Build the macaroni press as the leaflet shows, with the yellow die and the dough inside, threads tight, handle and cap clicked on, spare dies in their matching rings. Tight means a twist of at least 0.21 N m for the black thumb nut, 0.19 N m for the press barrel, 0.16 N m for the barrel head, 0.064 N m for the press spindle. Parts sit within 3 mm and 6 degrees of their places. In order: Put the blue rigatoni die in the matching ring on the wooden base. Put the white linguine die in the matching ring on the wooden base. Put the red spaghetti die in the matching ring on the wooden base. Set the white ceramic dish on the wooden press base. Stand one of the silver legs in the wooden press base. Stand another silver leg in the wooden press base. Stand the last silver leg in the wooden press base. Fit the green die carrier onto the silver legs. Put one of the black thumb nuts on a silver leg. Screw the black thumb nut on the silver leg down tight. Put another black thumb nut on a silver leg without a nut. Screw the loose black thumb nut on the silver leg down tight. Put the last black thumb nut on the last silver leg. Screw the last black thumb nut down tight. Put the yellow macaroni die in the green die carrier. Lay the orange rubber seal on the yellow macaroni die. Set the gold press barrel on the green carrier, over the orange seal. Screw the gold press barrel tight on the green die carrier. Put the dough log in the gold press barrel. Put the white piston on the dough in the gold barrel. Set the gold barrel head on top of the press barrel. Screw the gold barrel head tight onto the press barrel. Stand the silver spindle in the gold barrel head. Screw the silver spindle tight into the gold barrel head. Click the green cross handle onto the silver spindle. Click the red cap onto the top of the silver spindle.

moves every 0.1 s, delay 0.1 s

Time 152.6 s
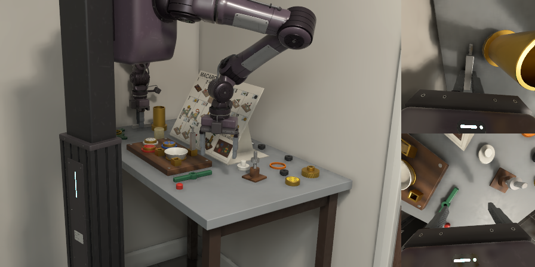C516 R515636644500600501596500472095e563528598 L436653793500600500545500411015e396529759

L479475474500507500500
L476481463500510500500
L478488456500512500500
L483495452500514500500e476492490
L489500450499514500500
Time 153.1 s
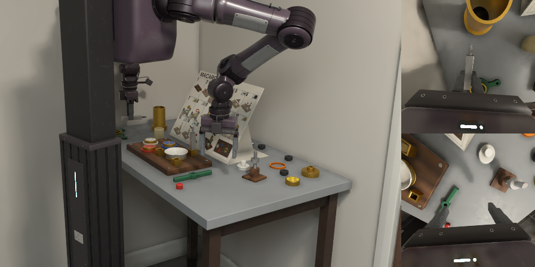C516 R515636644500600501596500472095e563528598 L426642778500600501531501405015e377521754

L496503450500514500500
L500506449500514500500
L507510450500512500500
L513513452499511500500
L515515462499509500500
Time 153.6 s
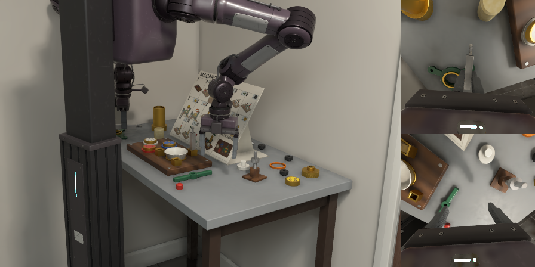C516 R515636644500600501596500472095e563528599 L424645751500600500506500400015e372521752

L512516474500506500500
L507513486
L502509495
L499506499
L500504499
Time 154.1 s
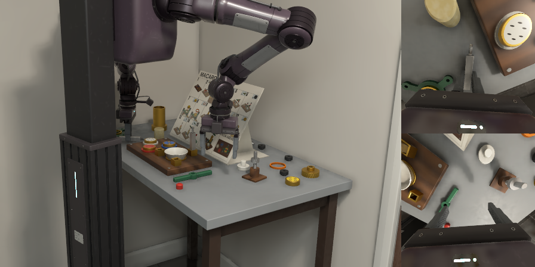C516 R516636644500600501596500472095e563528599 L430653739500600500496500400015e381527755

L500503499
L500503500500500500523
hold
hold
hold
